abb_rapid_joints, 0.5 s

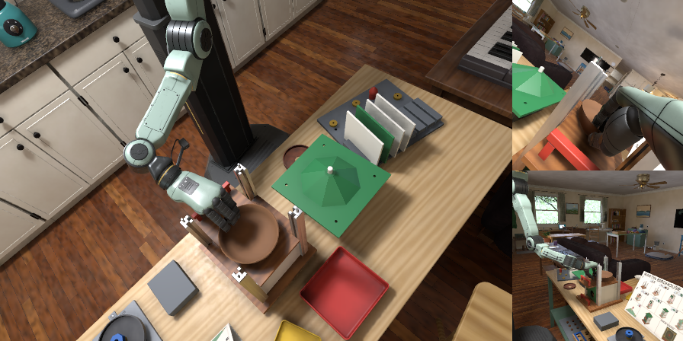R joints 73 17 67 64 -75 -90, 434 -435 207, 44 2 -90, 90 7 44, 3, tips 20 42 148, 27 66 151, 6 63 148, -16 66 146. Torso joints 826. Base. Camera 770 -559 915, -43 31 -85, 78 60 -18
MoveAbsJ [72.8,17.1,66.9,63.5,-75.5,-89.9], vmax, fine, tool0;
g_MoveTo 3.4;
Set_thumb [20.1,41.8,148.2];
Set_index [27.0,65.8,151.2];
Set_middle [6.2,62.8,147.7];
Set_ring [-16.3,65.6,145.9];
Set_torso [825.8];
Set_base [0.0,0.0,0.0];

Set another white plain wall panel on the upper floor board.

g_MoveTo 21.1;
Set_thumb [19.8,34.8,148.4];
Set_index [27.0,76.0,150.1];
Set_middle [5.2,75.0,149.6];
Set_ring [-16.3,76.8,145.9];
